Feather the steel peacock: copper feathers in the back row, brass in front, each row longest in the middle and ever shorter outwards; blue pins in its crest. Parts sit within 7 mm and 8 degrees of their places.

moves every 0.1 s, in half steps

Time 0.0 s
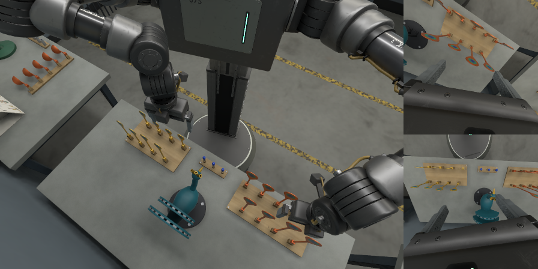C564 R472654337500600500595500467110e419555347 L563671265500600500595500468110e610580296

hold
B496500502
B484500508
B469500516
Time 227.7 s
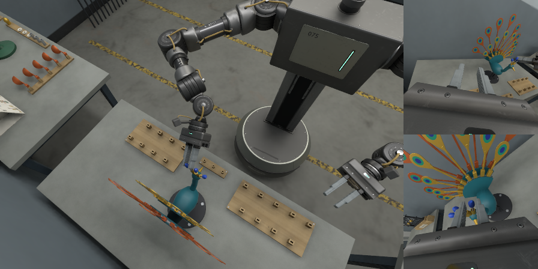C564 R481687313473543414430553548022e467661430 L587669278417521449447500585030e707639297

R511476549499498502508
R504472566501492511500
R493472575501486519500
R483478574501482527500
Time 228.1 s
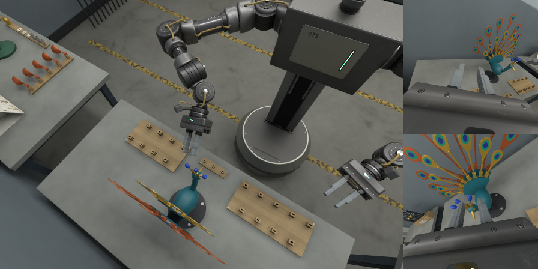C564 R482682324474541413425548545030e465658441 L587669278417520449448500585030e707639297

R476484570501478532500
R472488563501476532500
R467490557501476532500
R468494553501476532500
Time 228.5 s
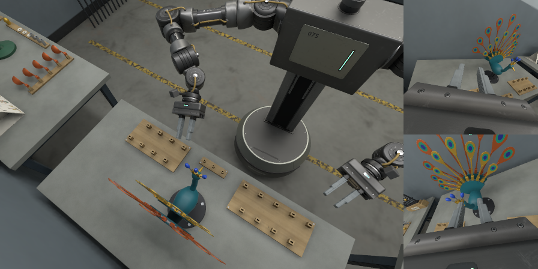C564 R477680337479537409410530533030e464655459 L587669278417520449448500585030e707639297

R467494551501476532500
R465494548501476532500
R467494545502476530500
R470496539502480523500
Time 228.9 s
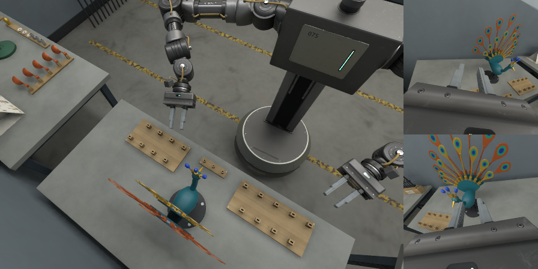C564 R470679347486535407402510518030e466652473 L587669278417520449448500585030e707639297

R477496531501484517500
R481498522501490511500
R490498514500494508500
R494500507
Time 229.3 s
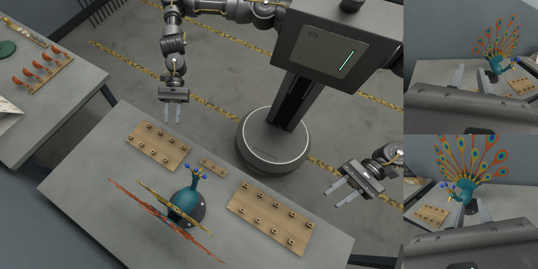C564 R466678351491534407400500510030e468650479 L587669278417520449447500585030e707639297

hold
hold
hold
hold
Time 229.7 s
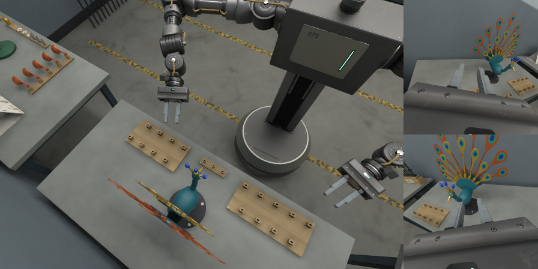C564 R466678352491534406400500510030e468650480 L587669278417520449447500585030e707639297

hold
hold
hold
hold
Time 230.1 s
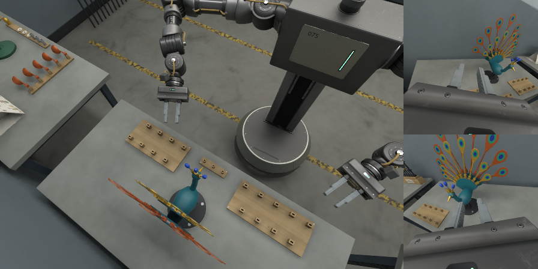C564 R466678352491534406400500510030e468650480 L587669278417520449447500585030e707639297

done
